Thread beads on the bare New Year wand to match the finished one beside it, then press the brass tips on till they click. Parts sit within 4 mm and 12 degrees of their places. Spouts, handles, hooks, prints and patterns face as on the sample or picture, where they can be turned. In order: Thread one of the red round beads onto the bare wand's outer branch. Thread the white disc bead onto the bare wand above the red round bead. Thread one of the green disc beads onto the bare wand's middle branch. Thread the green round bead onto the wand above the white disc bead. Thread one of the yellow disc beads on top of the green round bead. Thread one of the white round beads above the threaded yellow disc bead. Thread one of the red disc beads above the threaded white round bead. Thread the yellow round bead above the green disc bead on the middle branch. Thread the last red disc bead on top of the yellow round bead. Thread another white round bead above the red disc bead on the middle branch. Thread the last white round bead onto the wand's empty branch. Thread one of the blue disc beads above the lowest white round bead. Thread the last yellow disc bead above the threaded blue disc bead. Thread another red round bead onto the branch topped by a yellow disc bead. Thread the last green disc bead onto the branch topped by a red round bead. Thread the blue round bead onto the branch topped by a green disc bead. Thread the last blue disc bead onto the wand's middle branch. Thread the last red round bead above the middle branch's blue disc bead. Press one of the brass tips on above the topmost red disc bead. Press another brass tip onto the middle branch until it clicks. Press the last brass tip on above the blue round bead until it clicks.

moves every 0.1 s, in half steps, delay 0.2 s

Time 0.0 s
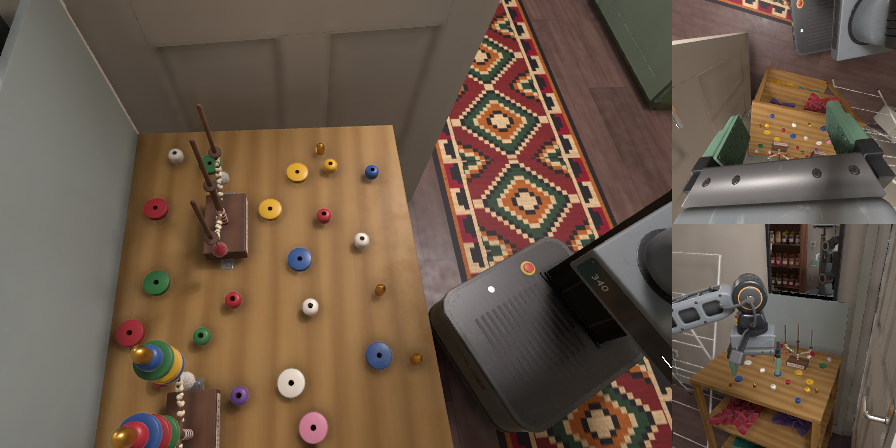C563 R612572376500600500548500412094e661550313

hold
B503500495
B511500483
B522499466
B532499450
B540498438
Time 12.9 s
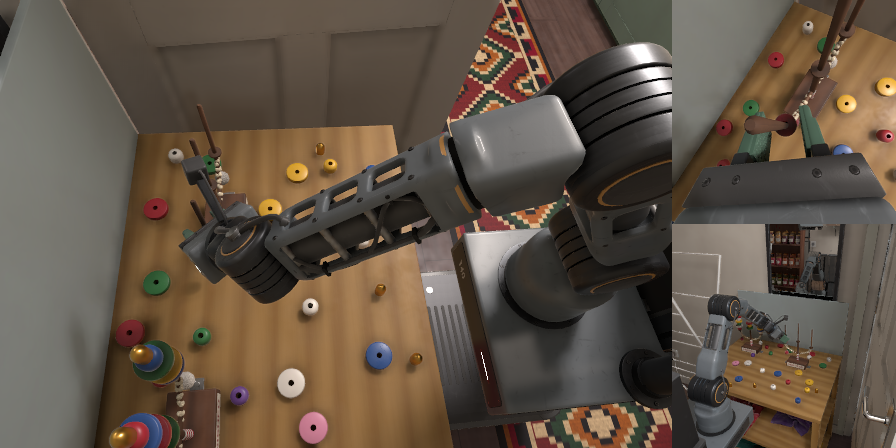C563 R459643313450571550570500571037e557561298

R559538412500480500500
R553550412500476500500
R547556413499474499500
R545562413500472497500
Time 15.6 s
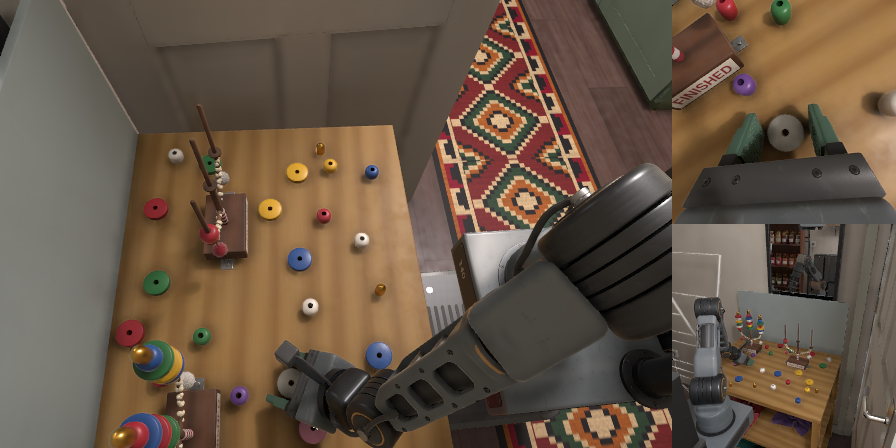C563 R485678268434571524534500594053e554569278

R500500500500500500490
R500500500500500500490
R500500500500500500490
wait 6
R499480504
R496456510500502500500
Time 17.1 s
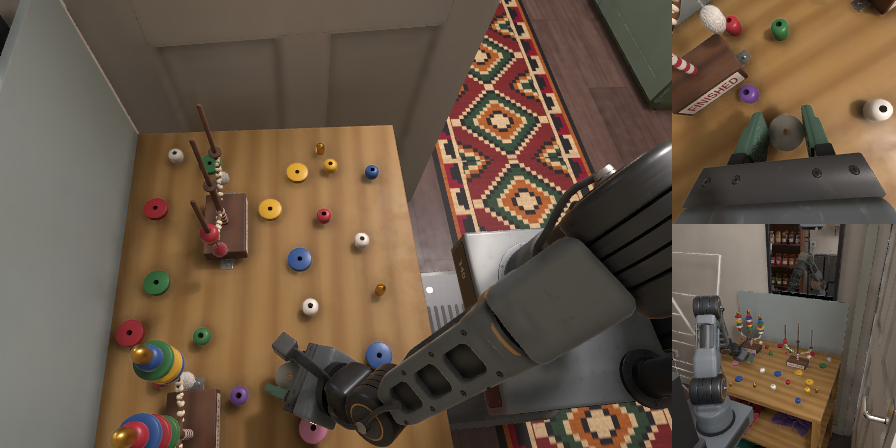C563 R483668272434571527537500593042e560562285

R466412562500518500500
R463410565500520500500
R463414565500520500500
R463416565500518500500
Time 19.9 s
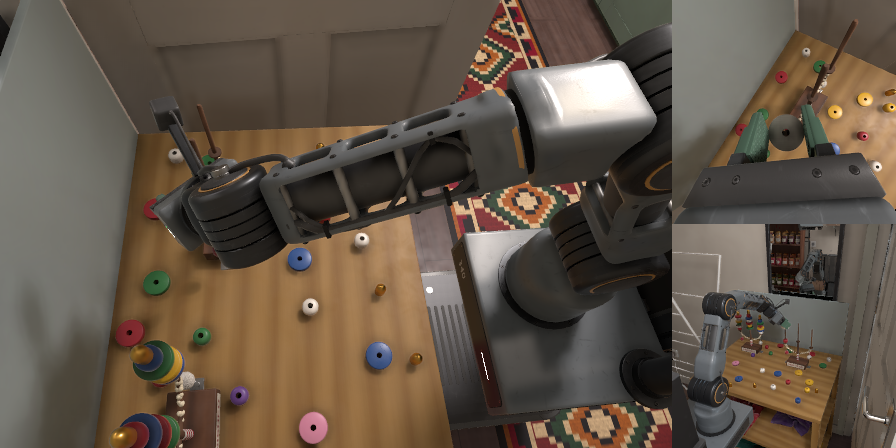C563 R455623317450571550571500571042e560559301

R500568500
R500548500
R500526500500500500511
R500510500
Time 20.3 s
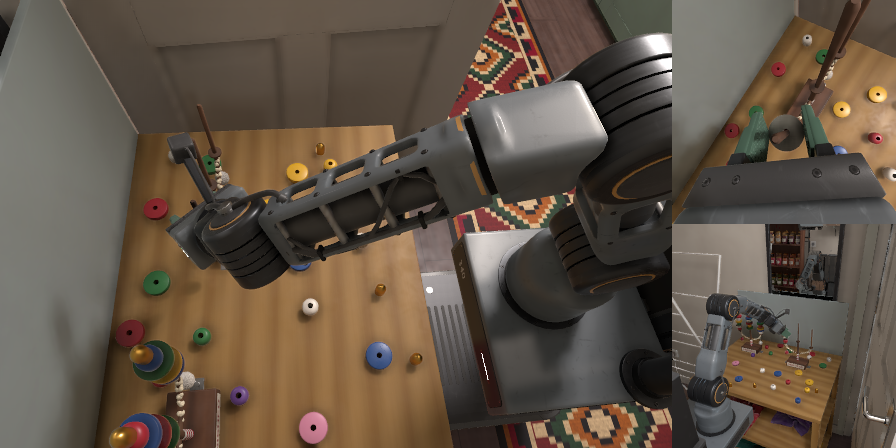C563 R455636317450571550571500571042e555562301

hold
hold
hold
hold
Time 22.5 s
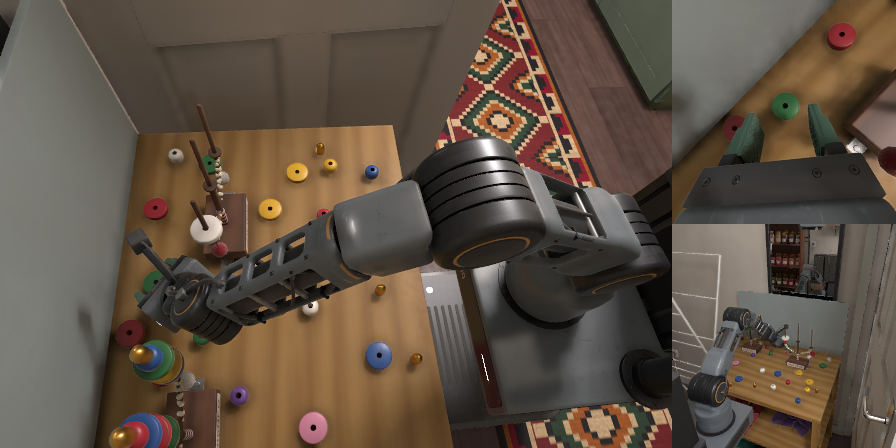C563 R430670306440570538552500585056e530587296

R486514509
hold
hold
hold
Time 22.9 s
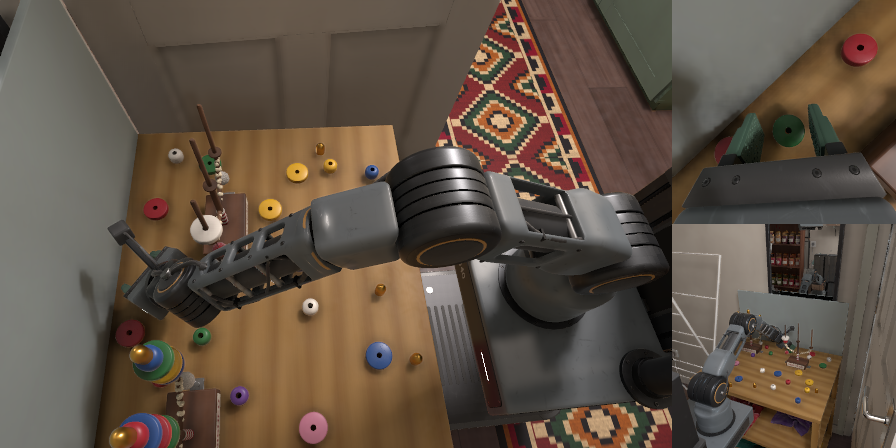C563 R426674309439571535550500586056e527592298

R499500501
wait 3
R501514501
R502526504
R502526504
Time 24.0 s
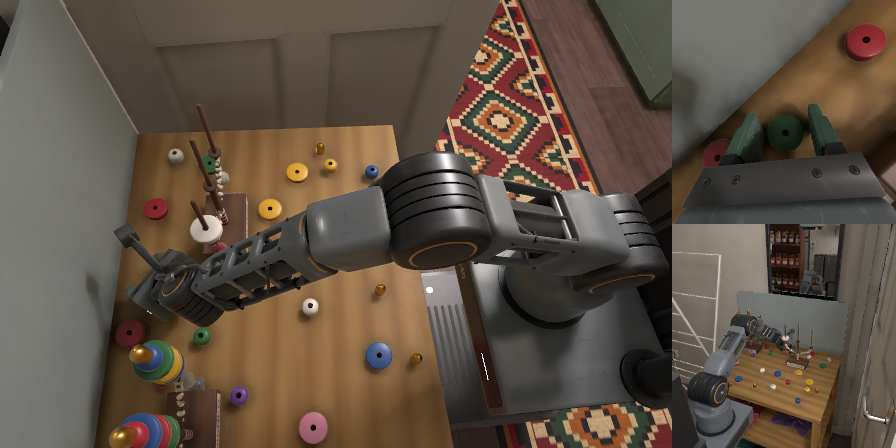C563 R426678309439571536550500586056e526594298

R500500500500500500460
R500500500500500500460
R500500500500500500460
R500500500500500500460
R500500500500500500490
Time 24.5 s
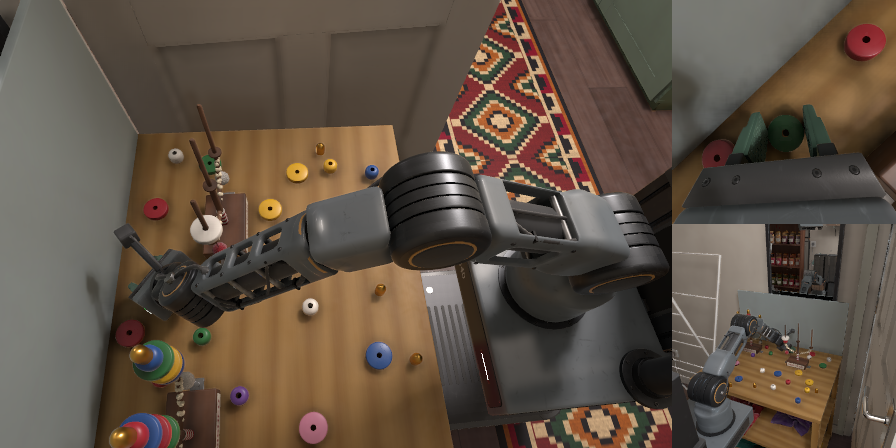C563 R426678309439571536550500586043e526594298

R500500500500500500490
R500500500500500500490
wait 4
R499484499
R500462497
R498432496499502499500
R497412492499504499500
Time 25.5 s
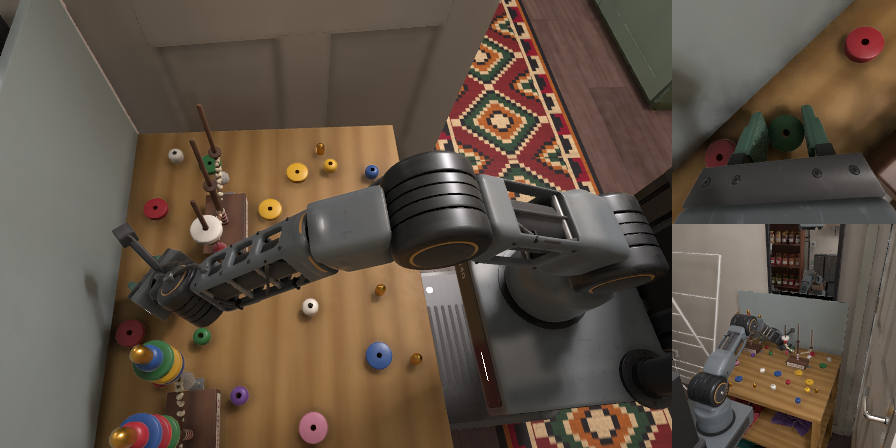C563 R426675309439571536550500586042e527592298

R497400492499504499500
R500398494497504497500
R504396501
R510398507500502497500
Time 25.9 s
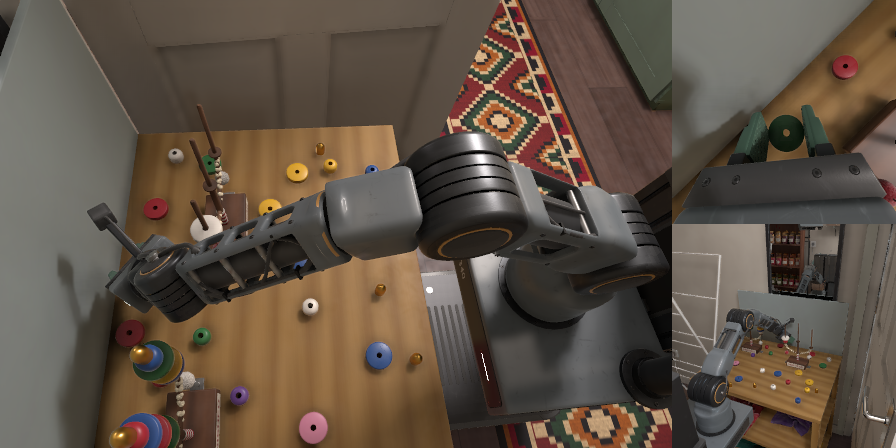C563 R426655308441572536553500585042e532584298

R517400514500500497500
R522402518
R532406522
R540412527
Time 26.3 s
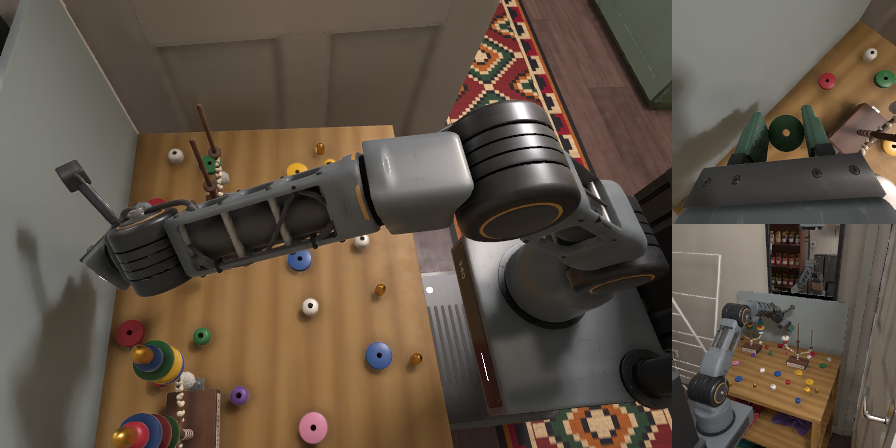C563 R429634310442573536553500585042e539575300

R555420533500500500500
R562430537501498501500
R572440541
R576450548501498501500
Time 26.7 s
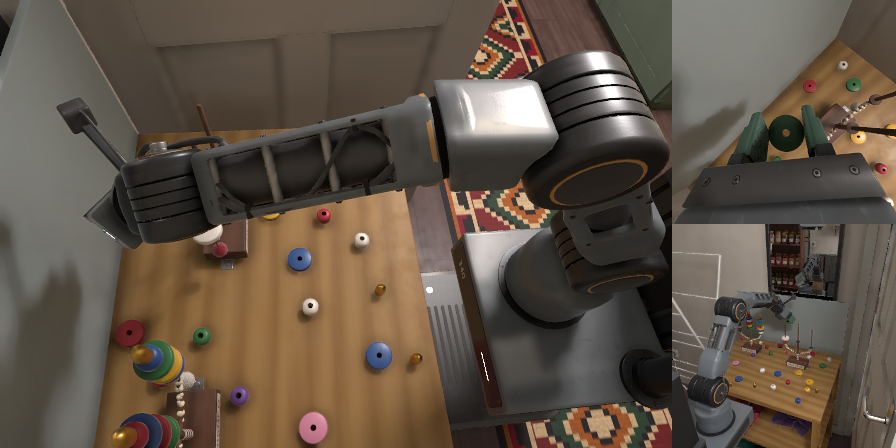C563 R439617316441573536552500585042e552564303

R579464553501498501500
R575476555501498501500
R559486548501498501500
R538494533
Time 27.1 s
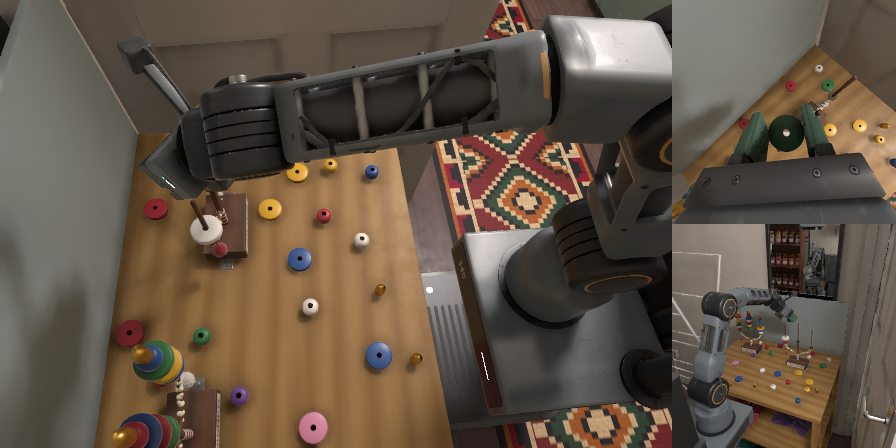C563 R456609327440571535551500586042e569555306

R517500517
hold
hold
hold
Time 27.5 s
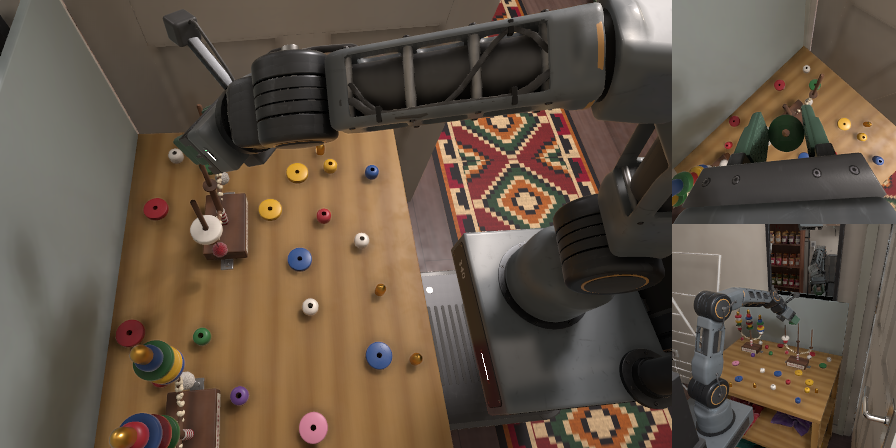C563 R461608331439571535550500587042e574553307

hold
R482500510
R467500521
R462502522
R469502518
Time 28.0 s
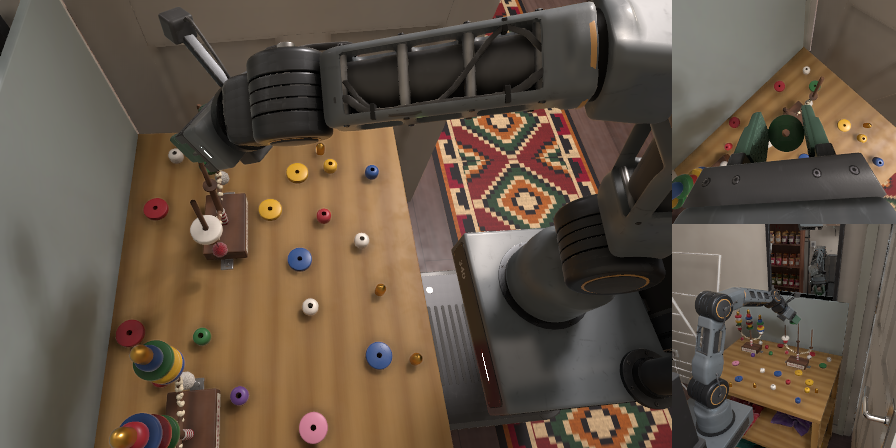C563 R458608333439571535550500587042e571554308

R482502510
R492508506
R499514501
R500520500
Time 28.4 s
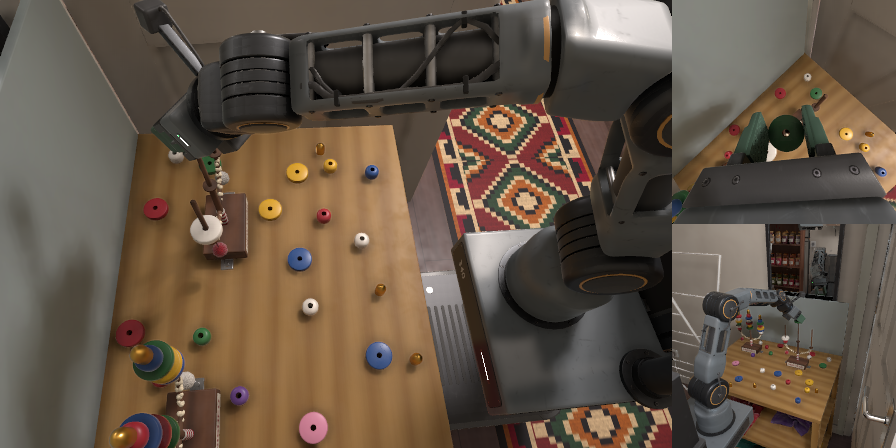C563 R453609336439571535550500586042e566556309

R500528500
R500536500
R500550500
R499560499
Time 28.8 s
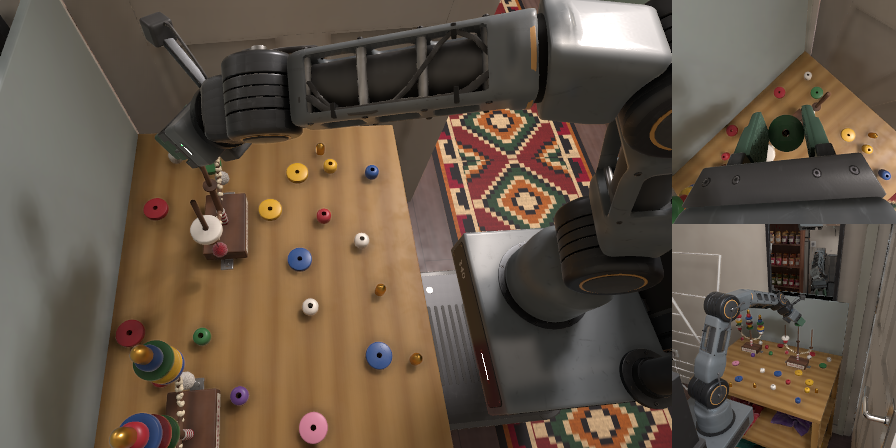C563 R453615336439571535550500586042e565557309

R500566500
R500566500
R500566500
R500562500
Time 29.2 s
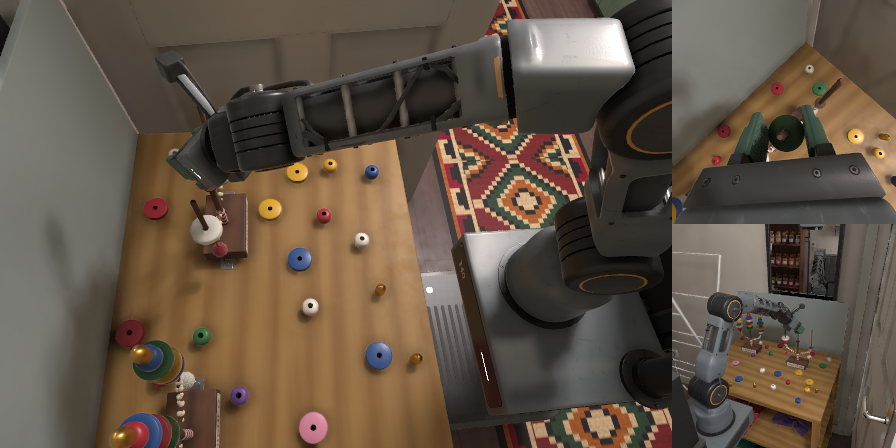C563 R453628336439571535550500586042e561558309

R500544500
R500524500500500500511
R501510499
R500504500
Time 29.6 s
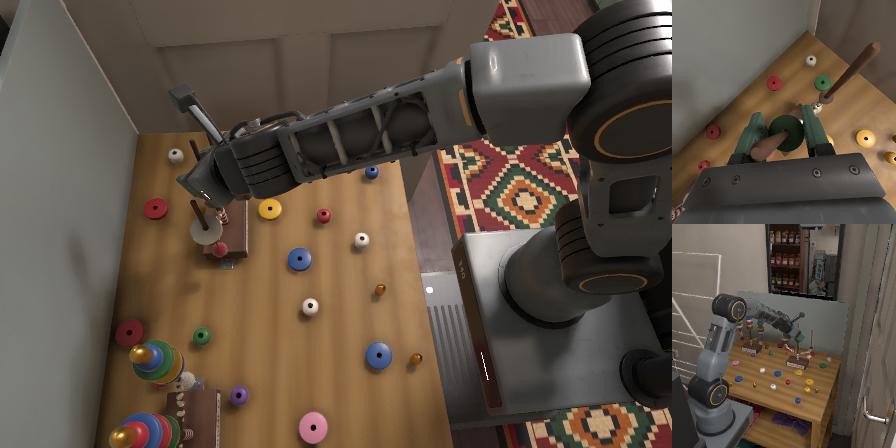C563 R453637336439571535550500586042e557561310

hold
hold
hold
hold
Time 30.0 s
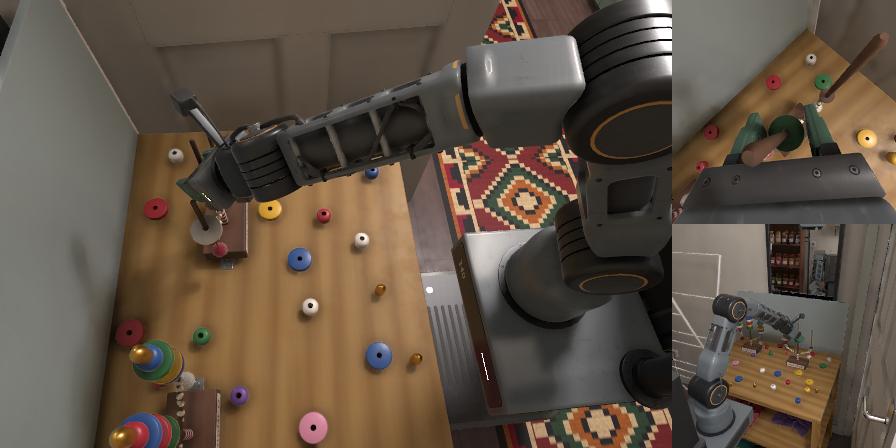C563 R453638336439571535550500586053e557561310

hold
R517498491
R536496482500498503500
R559494473500496503500
R573496467501494501486
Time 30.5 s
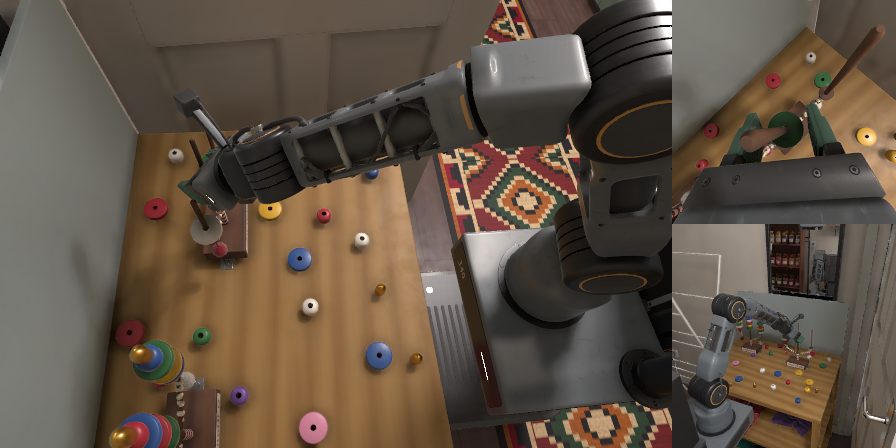C563 R457637334439571535550500587053e560559309

R575502459501490501500
R565512449501486501500
R541528434502482504500
R516540419502480504500
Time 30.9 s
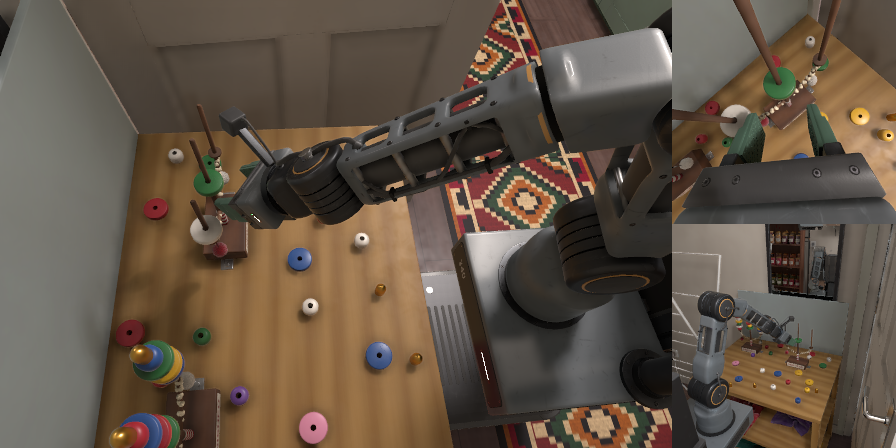C563 R471638326435569532544500590051e573554307

R488550414502480504500
R470556416502480504500
R453558422500480506500
R446554426500480506500
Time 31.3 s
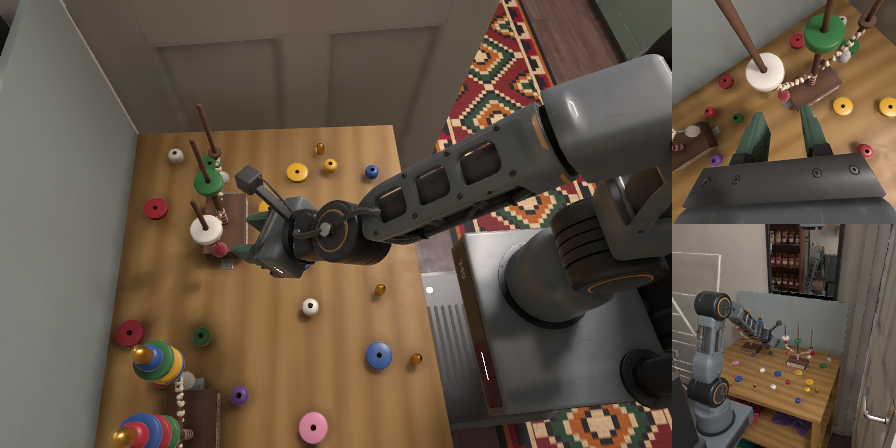C563 R470647308429567523530500595039e567556303

R439554431500482506500
R435554432500482506500
R433556437500482506500
R439556442500484506500
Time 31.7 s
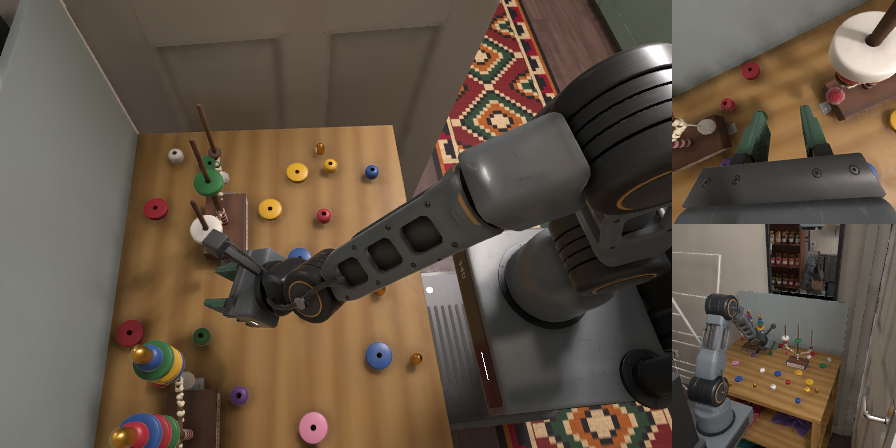C563 R458659294424564513518500598039e552564297

R457552461502488504500
R475540479500494503500
R490522493
hold
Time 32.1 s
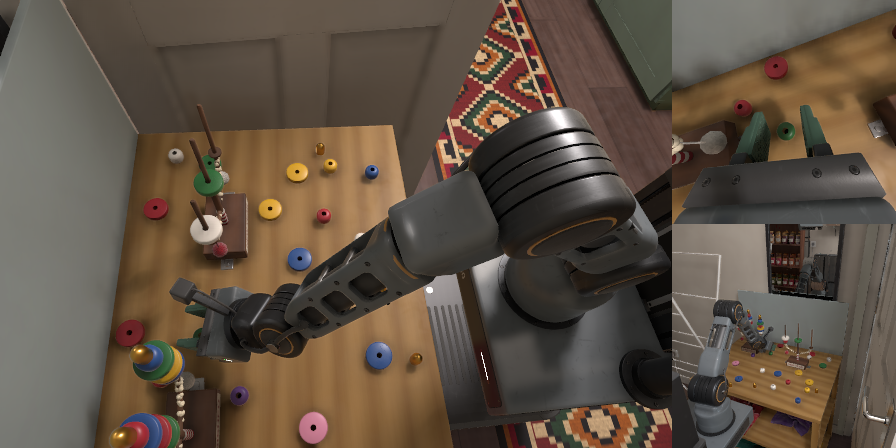C563 R449670285422562507509500600039e541574293

hold
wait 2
R499512501
R499524501
R499528501
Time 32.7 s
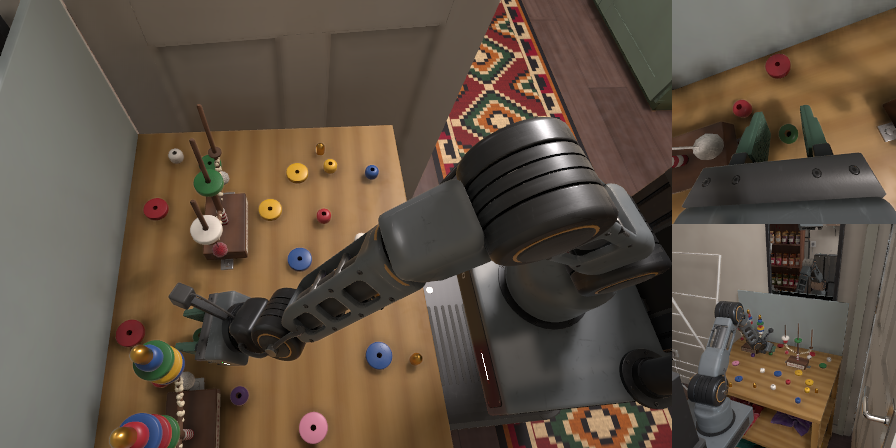C563 R448671285422562507509500600039e540575293

R499524501
R500518503
R500514500
hold
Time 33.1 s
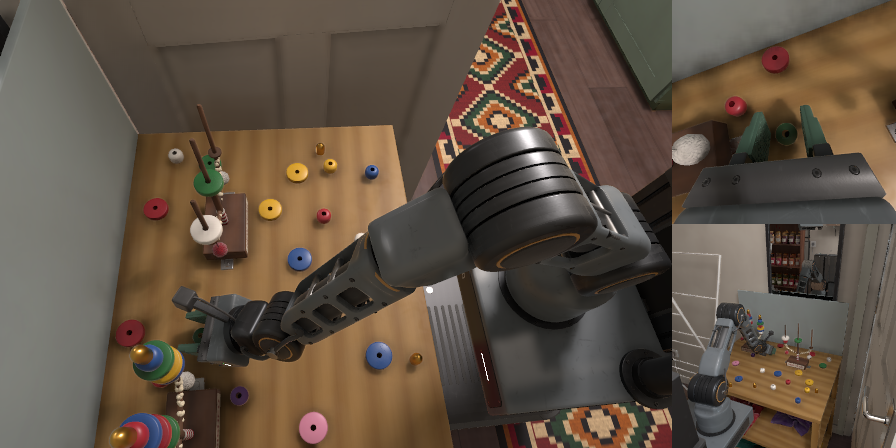C563 R448677285422562507509500600039e537578292

hold
R500500500500500500461
hold
hold
hold
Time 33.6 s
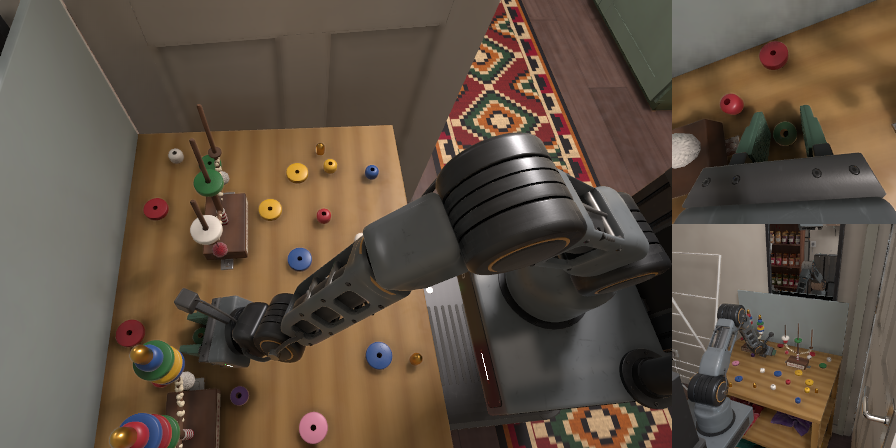C563 R448678285422562507509500600039e537579292

hold
hold
hold
hold
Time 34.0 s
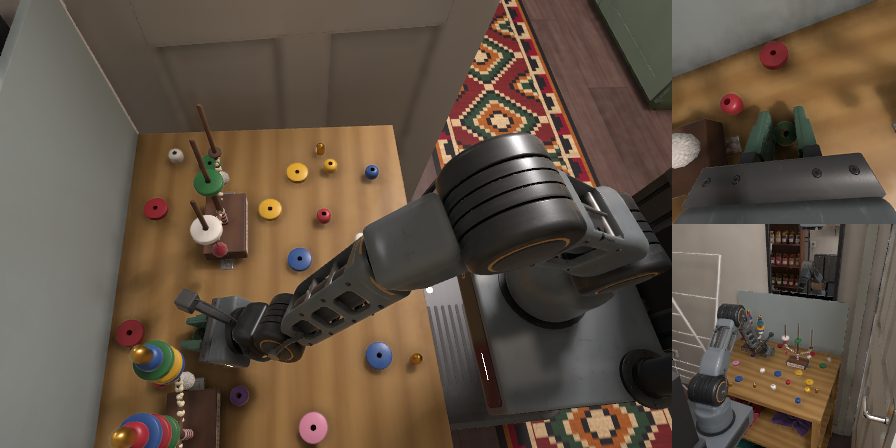C563 R448678285422562507509500600025e537579292

R501484501
R504462504
R512434514500504500500
R519418524500510500500
R525408529500512500500
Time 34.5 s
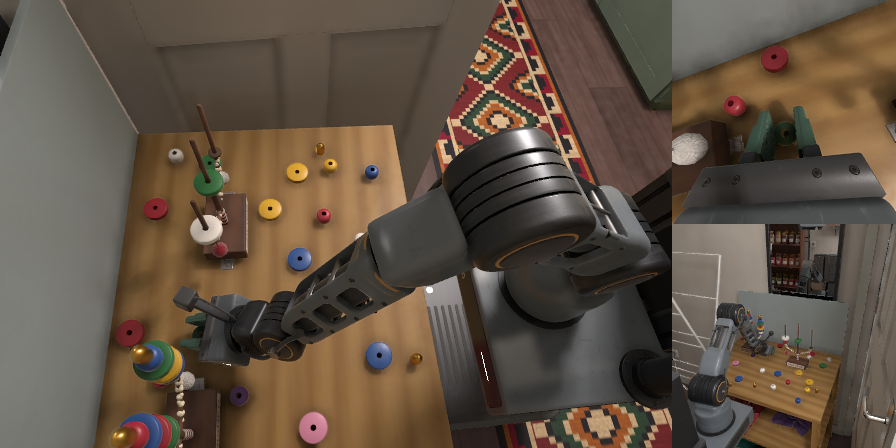C563 R449673285422562507509500600025e541574293

R528408532500514500500
R529408533500514500500
R531406535500516500500
R529406536500516500500
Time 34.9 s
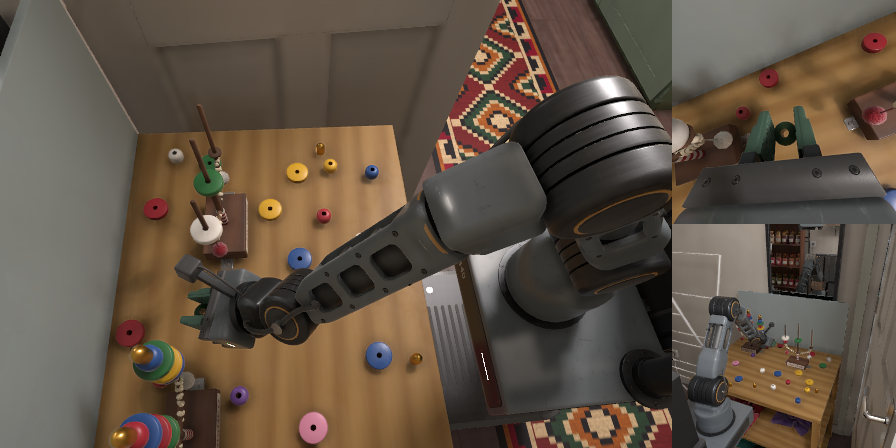C563 R454654292422561514518500598025e555563297

R528410538501516499500
R525410540501518499500
R521412545500518500500
R511414552500516500500
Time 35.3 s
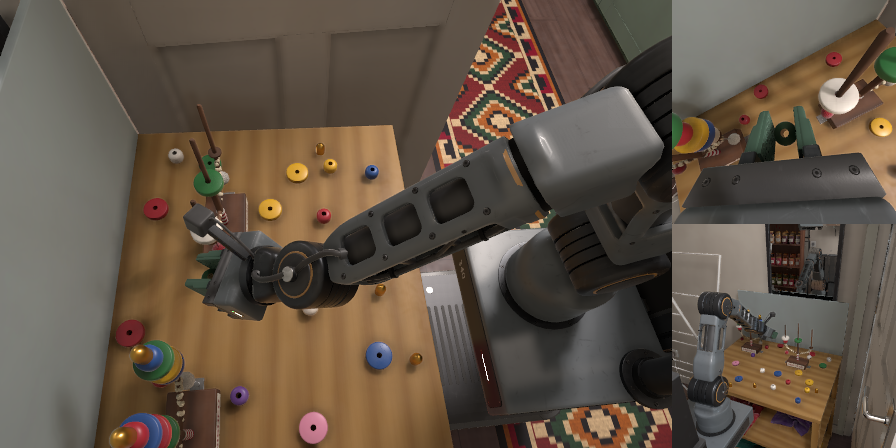C563 R460634299424561523529500596025e569555301

R504420556501516499500
R498440548501512499500
R495462534500508500500
R496482518
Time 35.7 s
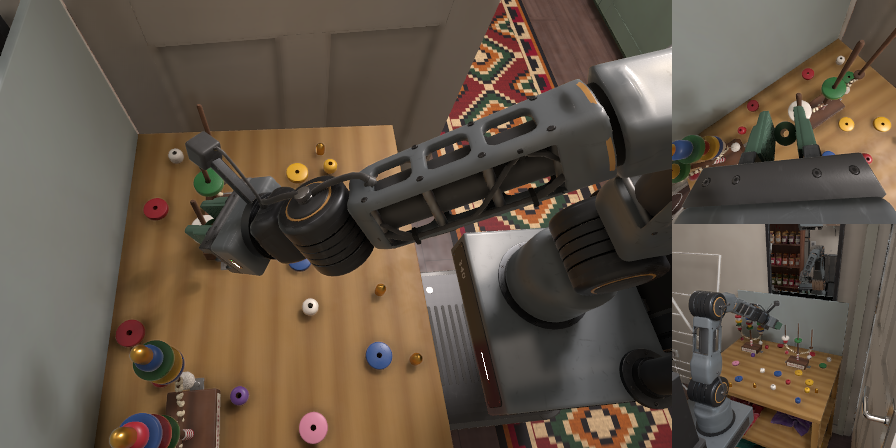C563 R462617310428562532540500592025e577553303

hold
hold
hold
hold
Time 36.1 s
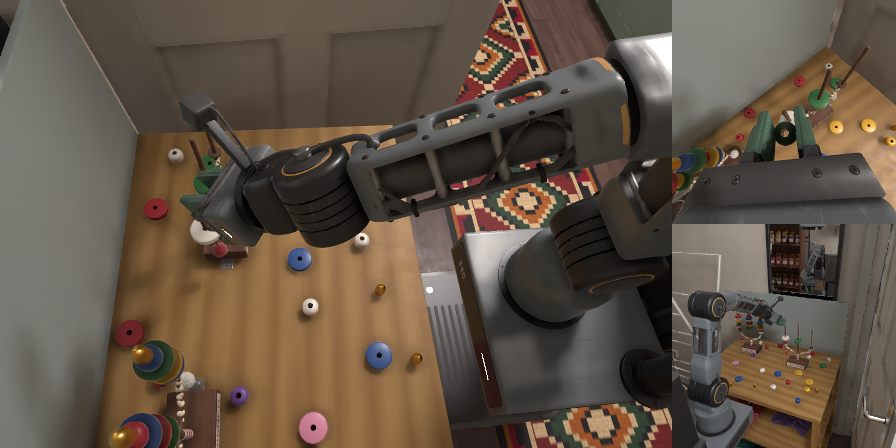C563 R462613313428561533542500591025e577553304

R483500506
R466500515
R462502516
R472502512
R485502507
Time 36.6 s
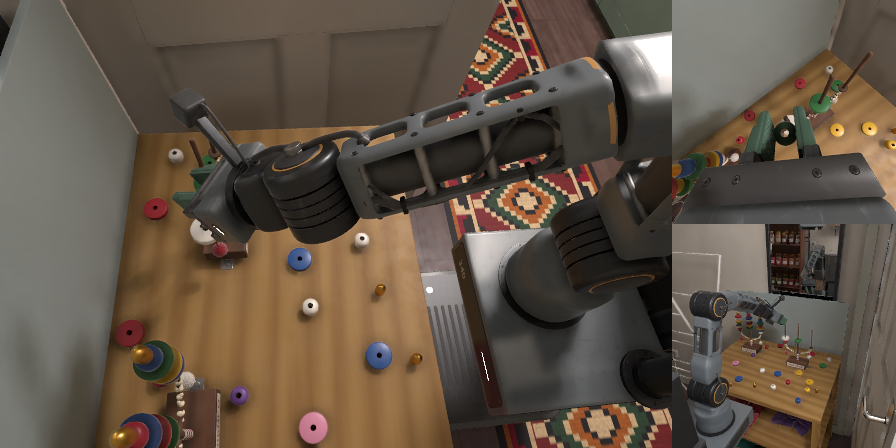C563 R457613315429562533542500591025e572554304

R492508503
R496514502
R500520500
R500528500
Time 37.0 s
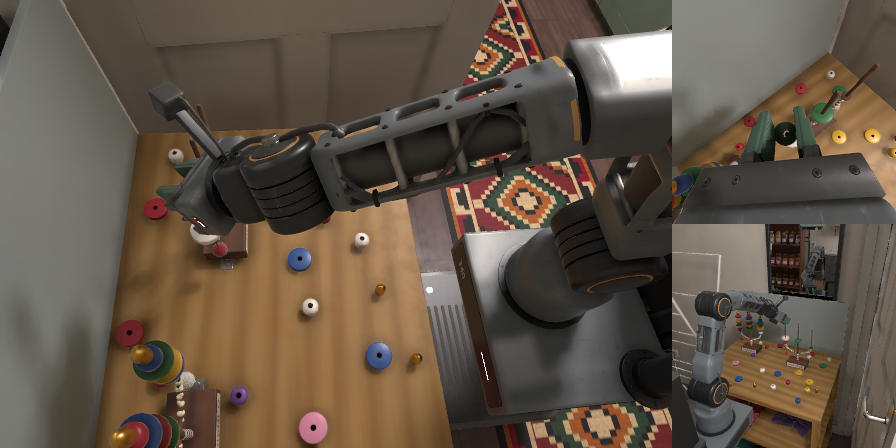C563 R454615316428562533542500591025e570555304

R500536500
R499550501
R500556500
R500558500
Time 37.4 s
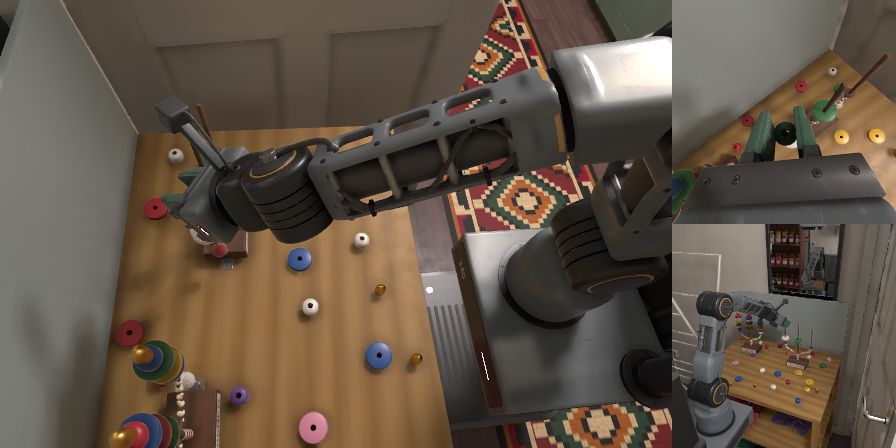C563 R454621316429562533542500591025e567556304

R500558500
R500540500
R500524500500500500511
R500510500
